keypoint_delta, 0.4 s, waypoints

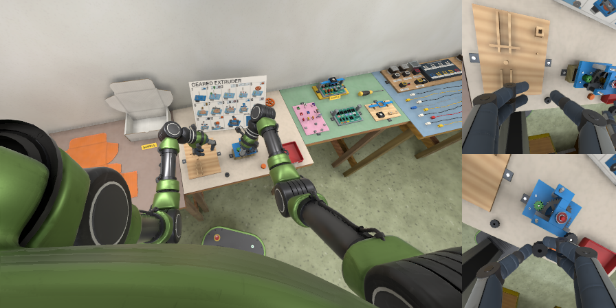R 83 827 428, 2 100 3, 67 -4 74, 16, tips 0 -18 145, 12 14 145, -12 16 146. L -117 828 434, 24 97 6, 94 -25 24, 33, tips 0 26 146, 12 -24 146, -12 -25 146. Base. Head 13 63. Camera 964, 0 89 45, 100 0 0

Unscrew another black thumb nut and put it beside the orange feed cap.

R540570466505498513492500480t500505498i500496498m500495498 L500499500t500499499i500501500m500501500 B500500500 E499499
